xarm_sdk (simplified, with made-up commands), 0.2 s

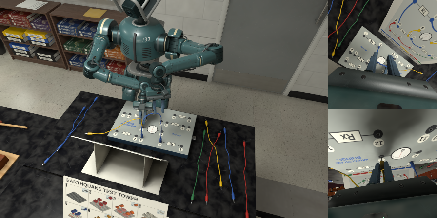R 429 125 878, 61 11 -78, -18 98 0, 12. L 498 243 1083, 27 12 -95, 42 -91 1, 26. Base. Camera 1206 442 1883, -66 -16 -73, -26 97 2
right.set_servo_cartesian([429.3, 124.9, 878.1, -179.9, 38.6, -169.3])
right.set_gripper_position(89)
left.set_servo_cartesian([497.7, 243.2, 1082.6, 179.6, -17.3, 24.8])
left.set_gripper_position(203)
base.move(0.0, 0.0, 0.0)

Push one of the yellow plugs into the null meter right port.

right.set_servo_cartesian([429.1, 124.4, 875.2, -179.7, 38.4, -169.2])
right.set_gripper_position(0)
